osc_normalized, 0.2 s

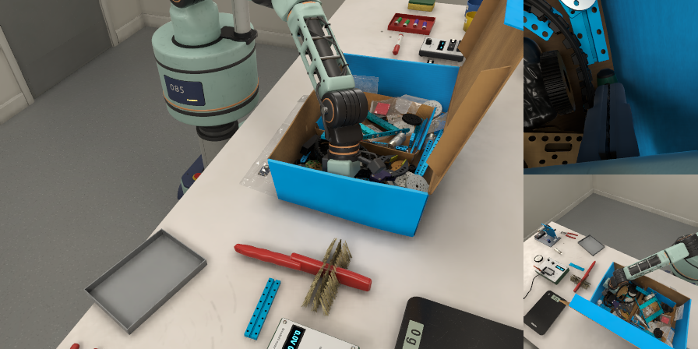R 513 655 11, 34 17 -93, 94 -2 34, 0. Camera 1217 836 760, -66 -36 -66, -43 90 -6

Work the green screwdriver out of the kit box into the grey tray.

[-0.030, 0.001, -0.012, 0.000, 0.000, 0.000, 0.86]
